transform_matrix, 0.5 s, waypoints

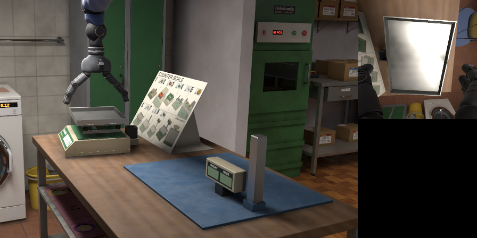R 703 159 180, 0 -1 -100, -98 21 0, 152, tips 0 -113 162, 15 112 164, -15 112 164. Base. Camera 44 -1461 493, 53 82 -21, 85 -53 3
matrix: -0.208 -0.978 0.001 0.703 -0.978 0.208 -0.007 0.159 0.007 -0.002 -1.000 0.180; gripper: 0.152; thumb: 0.000 -0.113 0.162; index: 0.015 0.112 0.164; middle: -0.015 0.112 0.164
base: 0.000 0.000 0.000

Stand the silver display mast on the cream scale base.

matrix: -0.204 -0.979 0.000 0.710 -0.979 0.204 -0.008 0.117 0.008 -0.002 -1.000 0.184; thumb: 0.000 -0.099 0.173; index: 0.015 0.096 0.175; middle: -0.015 0.096 0.175
base: 0.000 0.000 -0.001
